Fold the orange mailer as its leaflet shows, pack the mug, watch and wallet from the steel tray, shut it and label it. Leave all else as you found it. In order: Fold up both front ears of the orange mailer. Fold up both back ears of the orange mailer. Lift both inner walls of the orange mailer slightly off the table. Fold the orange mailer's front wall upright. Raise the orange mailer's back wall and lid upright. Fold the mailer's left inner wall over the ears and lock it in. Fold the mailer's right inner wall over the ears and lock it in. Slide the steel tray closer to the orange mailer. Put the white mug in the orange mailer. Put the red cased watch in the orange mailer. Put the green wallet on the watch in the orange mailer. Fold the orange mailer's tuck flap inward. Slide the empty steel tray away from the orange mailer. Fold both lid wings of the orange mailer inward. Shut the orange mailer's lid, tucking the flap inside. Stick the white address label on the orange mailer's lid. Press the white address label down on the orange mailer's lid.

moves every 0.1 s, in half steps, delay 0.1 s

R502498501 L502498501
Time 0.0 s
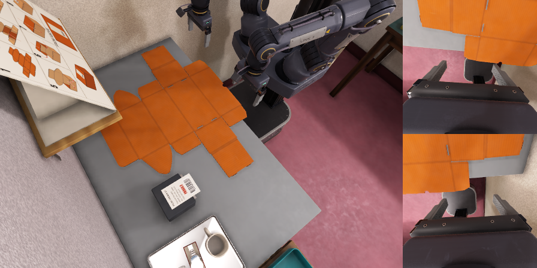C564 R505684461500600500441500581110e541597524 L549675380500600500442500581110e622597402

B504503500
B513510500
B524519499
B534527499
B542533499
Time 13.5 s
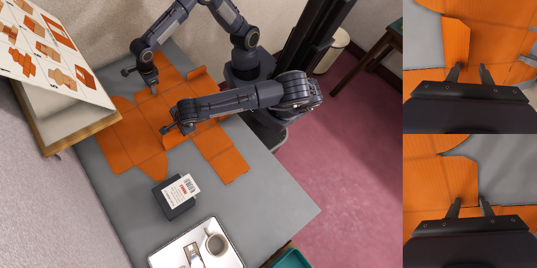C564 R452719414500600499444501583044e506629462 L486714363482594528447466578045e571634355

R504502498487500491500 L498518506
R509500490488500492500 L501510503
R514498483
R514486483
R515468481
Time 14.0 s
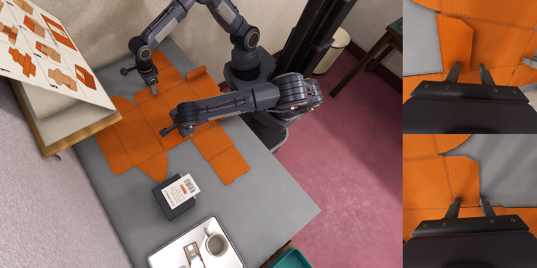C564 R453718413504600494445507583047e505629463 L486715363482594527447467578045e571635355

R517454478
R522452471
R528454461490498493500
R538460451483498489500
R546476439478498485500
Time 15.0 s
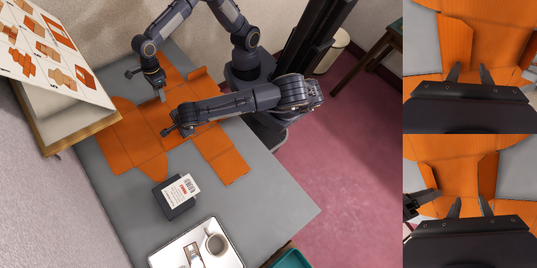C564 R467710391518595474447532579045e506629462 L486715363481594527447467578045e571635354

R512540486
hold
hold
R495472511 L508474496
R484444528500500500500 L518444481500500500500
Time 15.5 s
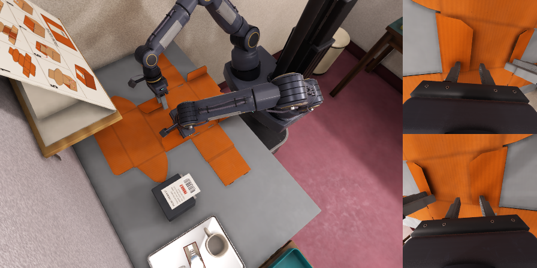C564 R467714391519594473447533578045e505630462 L486714363482594528447467578045e571634355

R470440548509500508500 L534438457490498493500
R471464560520500513540 L548460450480500487540
R509484566518500512540 L568482481482500488540
R549494574512500508540 L588494516490500493540
R550498587507500504540 L596498514493500496540
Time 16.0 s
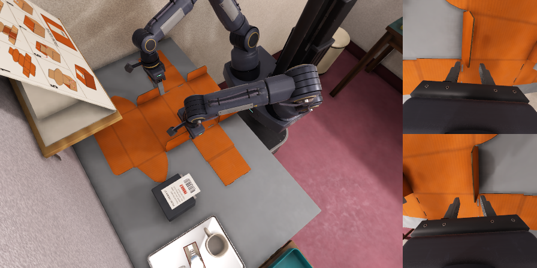C564 R467705407511598484445520581063e513622470 L501705357489598516445480581058e583625358

R523504595505500503527 L597504486493500496532
R489508599505500503500 L590508452495500497500
R465508595507500504500 L579508433495500497500
R454508597508500503500 L574508422494500494500
R454508597508500503500 L573508421494500494500
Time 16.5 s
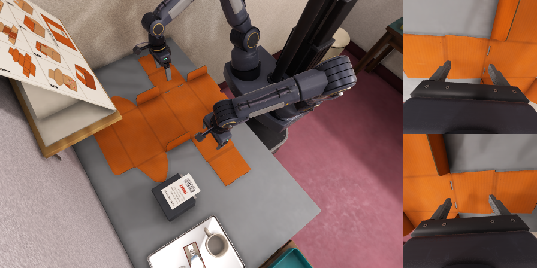C564 R464707432508599489444513582090e519619481 L524707344492599511444487582090e599619356

R452508596507500504500 L573508421493500496500
R452510596507500504500 L573510421493500496500
R451520590507500504500 L567520422493500496500
R455528578505500503500 L558528428495500497500
R472520549503500502500 L537520455497500498500
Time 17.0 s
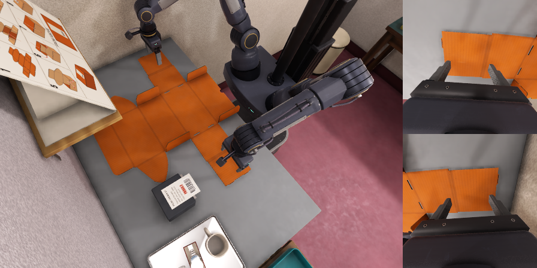C564 R451711457505600494444507583090e516621486 L542711323496600506444493583090e607619353

L513506485
R502498501
hold
hold
hold
R503512499 L500512500
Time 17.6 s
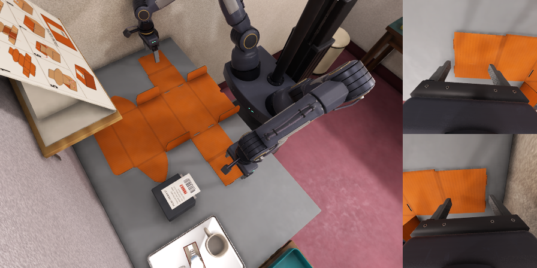C564 R450712459504600495444506583090e515621486 L543712321497600505444494583090e607619353

R502526501 L499526502
R502532501 L499532502
R503528499 L497528501
R507518497 L498518503
R507504493 L497506508
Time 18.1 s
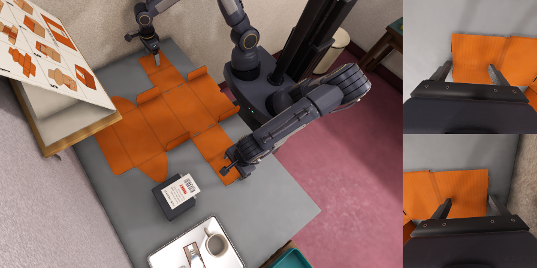C564 R450719459504600495444506583090e513622485 L543719321497600505444494583090e604621351

R509502490 L494502513
R511500488 L493500514
R508486491498500499500 L494486513502502501500
R508470491 L494470513
R511458488 L493458514
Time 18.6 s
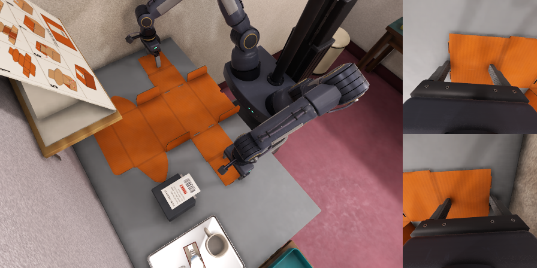C564 R451717458503600496445505583092e515621485 L542717322498600504444496583092e604620352

R514452483 L490452518
R517448475 L486448524
R520444470 L482444531
R526446462 L476446539
R530452455 L470452545
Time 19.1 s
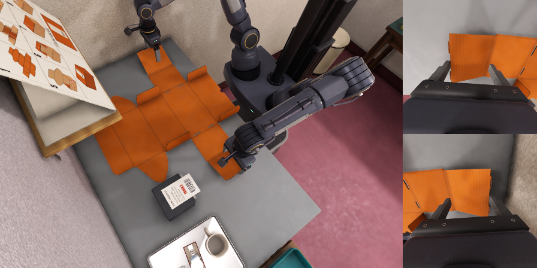C564 R453704455502600497445504583092e520618486 L540704325498600503444496583092e607617356

R536462450 L465460551
R535474451 L466472550
R514502483 L489502519
R488532521 L516532480
R472548541 L530546460
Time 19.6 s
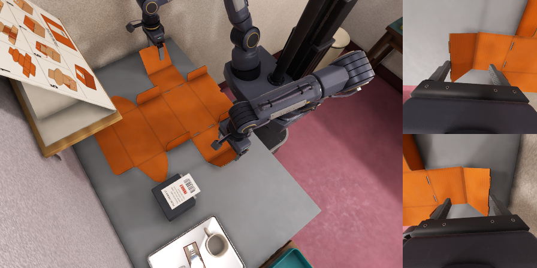C564 R457696449501600498445503583092e522617486 L536696331499600502444498583092e607617357

R473540540493496496500 L530538460507504504500
R485500526497484498500 L521496480502516504500
R500456507497470501500 L508450510496530502500
R517448482499464502500 L499446545493536503500
R528466461499462502500 L495472569493538503500
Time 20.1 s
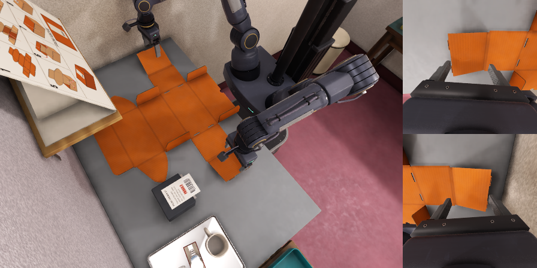C564 R453697455504600496433506574090e521618487 L540696327497600502458496590090e612616358

R536484450501462503500 L494490580492538502500
R539494446501462503500 L493496585492538502500
R539500446500462500500 L495500583492538502500
R539500446500462500500 L493502585494538501500
R540500445501462503500 L493500585494538501500
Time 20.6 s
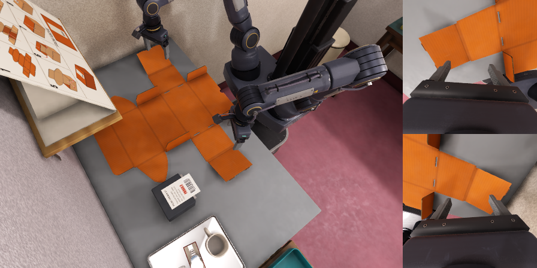C564 R462694441504600497411505545090e523617486 L539694349495600496492503600090e616613363

R539500446501462503500 L493500582493536503500
R539500446499462502500 L493500582492536502500
R539502446499464502500 L495500583492536502460
R539504446500464500500 L495500583494538501460
R539506446502462501500 L495500583494538501460
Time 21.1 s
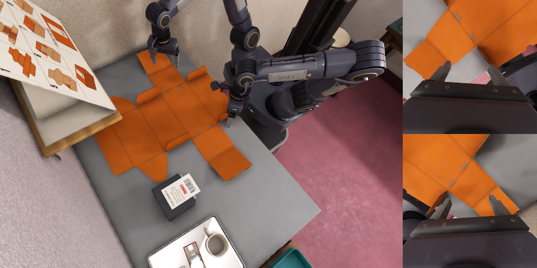C564 R472695427502600498401503512090e523616482 L536694371491599491526511596090e615612366

R537512448501462503500 L495504583493538500500
R535518451499464502500 L496506582493536503465
R535526451499462502500 L499514584493538503500
R534532453499462502500 L502524579493538503500
R532536456499462502500 L507536575492538502500
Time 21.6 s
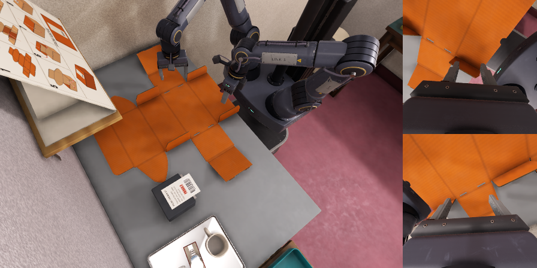C564 R481700413501600500403501476090e520618476 L535697393487598489558517580048e609612369

R526542465499462502500 L509544566494536501500
R517554478501462503500 L508558549494538501500e456506504
R511556488501464503500 L506566531494536501500
R505536496500478500500 L504544515496522502500
hold
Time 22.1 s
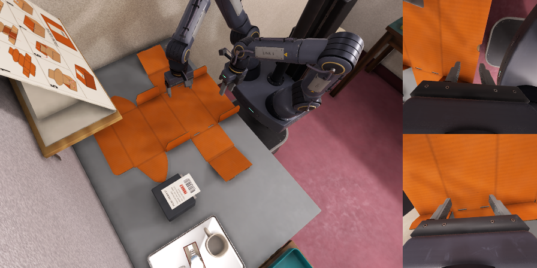C564 R486713406500600500416500445090e515621470 L537711406482598488580522555045e599613371

hold
hold
hold
hold
R500512500 L501514498
R500526500 L501530498
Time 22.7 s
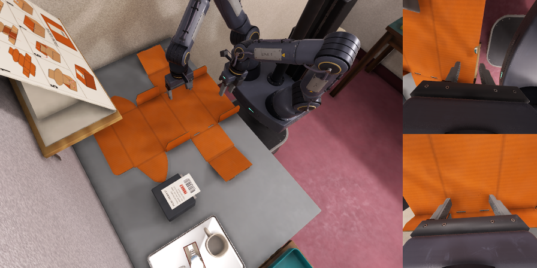C564 R486713406500600500417500444090e514621470 L537712407481597488581523554045e598613371

R502532501 L500536500
R503528499 L498534499
R503516499 L493520493
L488504489
L488482492502500497500
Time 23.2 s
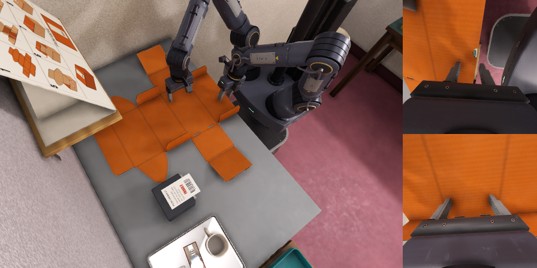C564 R486719406500600500417500444089e513622468 L535720406481597488581523554045e593614372

L493464496504500493500
L493452496504500493500
L488448492504500493500
L482444488504500493500
L474440485506500494500
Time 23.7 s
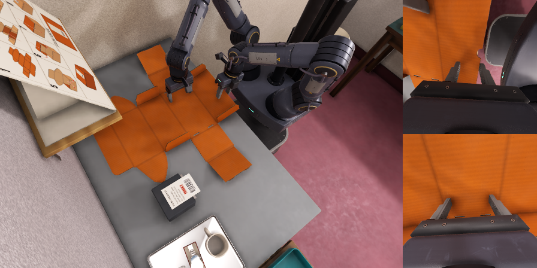C564 R486719405500600500417500445090e513622468 L533710404488599491582515555045e596614369

L469444482506500494500
L462450477503500495500
L454460471502498497500
L447472467502498501500
L445494463
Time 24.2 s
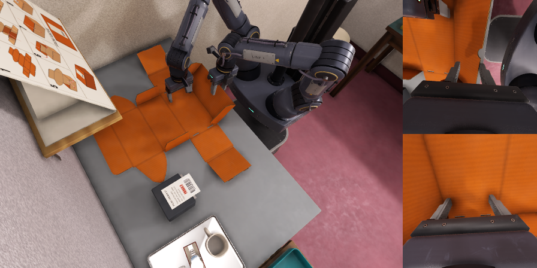C564 R485719405500600500417500445089e513622468 L524697398494600496583507555046e594616366

L451512465499500502460
L467520478501500498460
L487520491502498497460
L498516496503498495500
R503510502 L501516498504500493460
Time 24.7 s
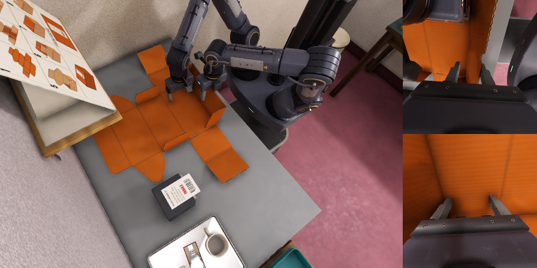C564 R486719405500600500417500445090e513622468 L516700393496600497583505556036e587619364

L500510500502500497472
L500506500
L503504502501500498500
R500504500500502500500
R490470493499506502500
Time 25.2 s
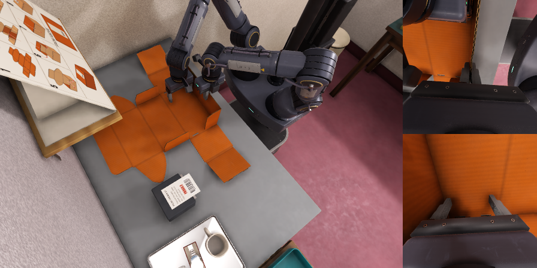C564 R486719405500600500417500444090e513622468 L515701392496600498583504555003e586620364

R477432484499512502500
R462414477498514503500 L508504503
R448424477498514503500
R429452476498514503500
R411478474499514504500
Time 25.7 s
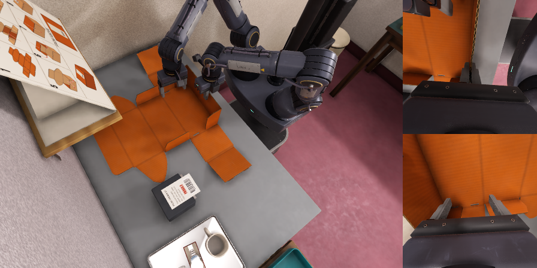C564 R475702401498600498411497454090e513623466 L515701392497600498583503555003e586620364

R405498477499514504500
R405506477498514503500
R417522480498514503500
R432538483499514504500
R462528491499508504500
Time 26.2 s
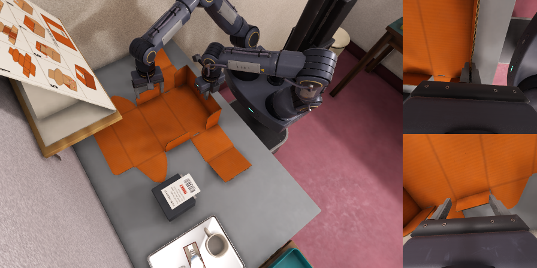C564 R451705395495600498406495466090e502634455 L515701392497600498583503555003e586620364

R489508498
hold
hold
R505522503 L506508502
R510540507500502500500 L506512502
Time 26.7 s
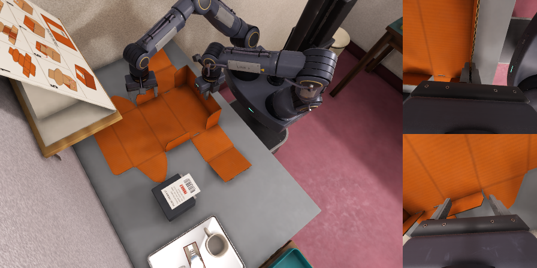C564 R448707394493600498406493468090e502635455 L515701392497600498583503555003e586620364

R517532511 L506516502
R521508512 L506518502
R518484512501500496500 L506520502
R519470511503500492500
R521462512504500491500
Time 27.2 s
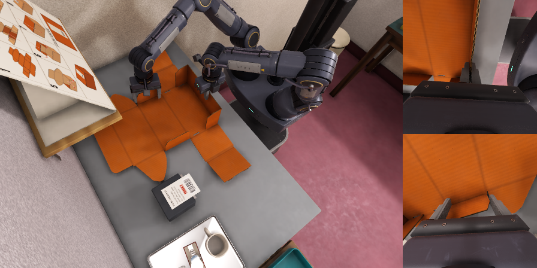C564 R451711397494600498405494469091e503633457 L516701392497600499584503554003e586620364

R525456512503500488500
R530452516505500486500
R537450520506498484500
R543452526507498483500
R546456531507496483500
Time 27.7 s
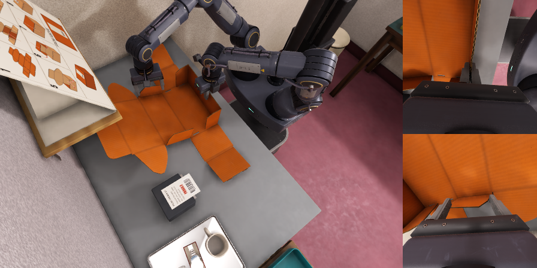C564 R457699400504600501405504468092e505630460 L516701392498600499584502554003e586620364

R549464535506490484500
R552470540506484487500
R556482542506480492500
R554492541504482493500
R539500528503488495500
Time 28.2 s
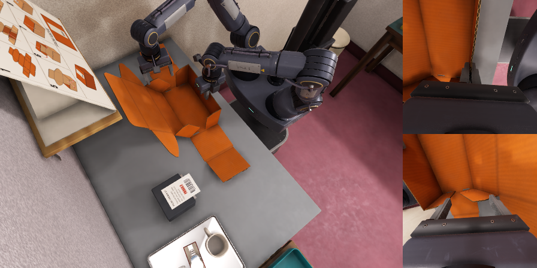C564 R469690409510599505410511457091e512623469 L516701392498600499584502554003e586620364

hold
R508510503503498492500
hold
hold
R519512515502500497500
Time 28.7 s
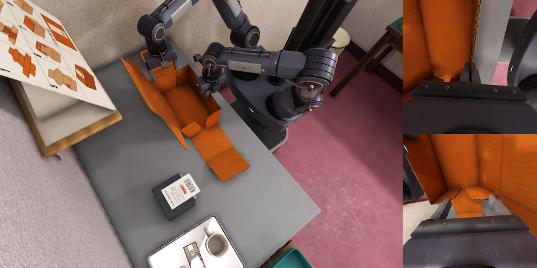C564 R471689411510599505412511454091e513622470 L516701392498600499584502554003e586620364

R533514527501500498500
R543518536500496500500
R545524537501492503500
R531526526497494508500
R514526514496498509500 L503520499499494497519
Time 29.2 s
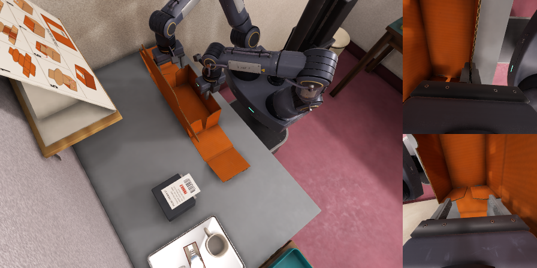C564 R479690417503600502413504451090e522617480 L516701393497600499584503554003e586620364

R506520506498500503500
hold
R502520504 L501520498
hold
hold
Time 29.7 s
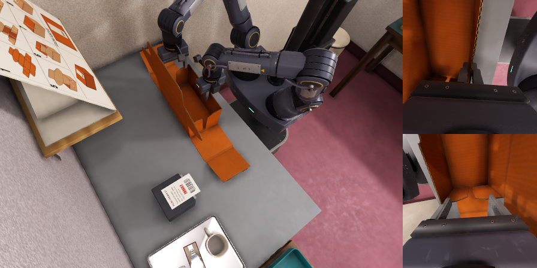C564 R480690418500600499413499450090e523616482 L516704392498600499583502555022e585621364

hold
L502498501500500500500
L502490501
L500452500
L501412498500498500500
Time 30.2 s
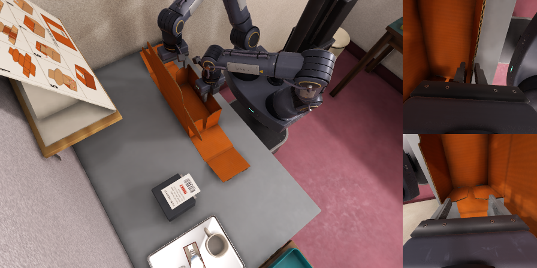C564 R480690418500600499413499450090e523616482 L516702392499600499583502556022e586620364

L508402488503488499500
L515420474506478499500
L525456449506468499500
L534490431507464497500
L538508426508464498500
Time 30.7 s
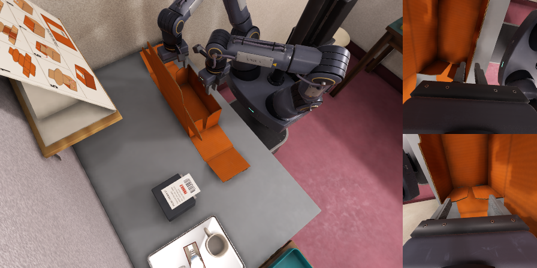C564 R480690418500600499413499450090e523616482 L520683384499600502571499570022e597616363

L539514425508462498500
L538516426507462497500
L539516425507462497500
L539516425507464497500
L539516425506462499478
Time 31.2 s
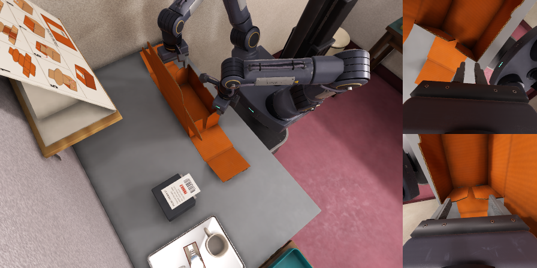C564 R480690418500600499413499450090e523616482 L530687363499600510542492590022e609615359

L538516426506462499500
L538514426507464497500
L538514426508464498500
L538516426508464498500
L538516422507462497500
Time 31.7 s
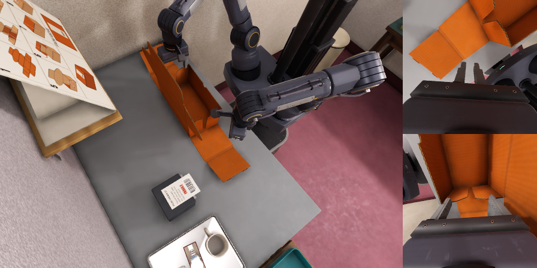C564 R480690418500600499413499450090e523616482 L540691343496599516509485598004e615616357

L537516424506462499500
L538516426506462499500
L535518427507462497500
L522526428507464497500
L512538429507464497500
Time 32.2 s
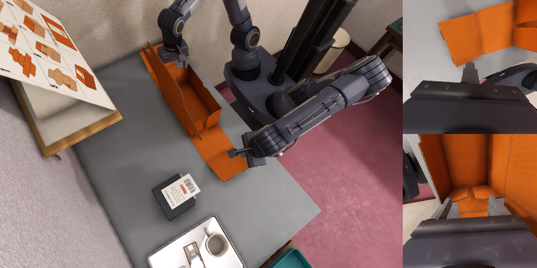C564 R480690418500600499413499450090e523616482 L550696322491598520474478594000e616618353

L496548435506462499500
L482552444506464499500
L484532470504478501500
L494510491
hold
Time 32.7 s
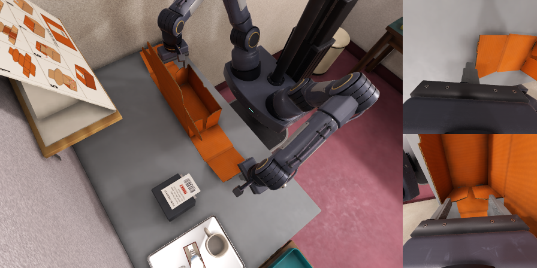C564 R480690418499600499413499450090e523616482 L548707308486596523449474582000e610623345

hold
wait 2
L498498503
hold
L498498503
hold
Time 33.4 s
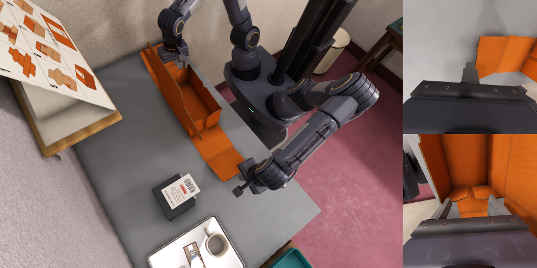C564 R480690418499600499413499450090e523616482 L547707309486596522449474582000e610623346

L501498503
R502520504501500498494 L501500503
L499514504
L498530506
L497538508
L496534509
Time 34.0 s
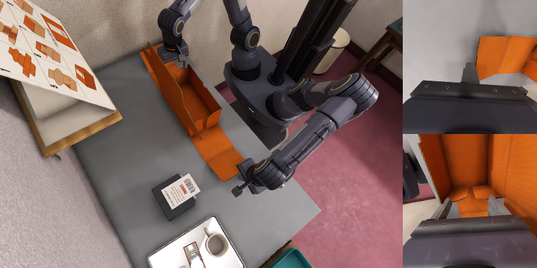C564 R480690418500600500413499450090e523616482 L547711310486596522449474582000e609624345

L494512513
L490488518502500501500
L488468521503500502500
L488460521505500503500
L486454524505500503500
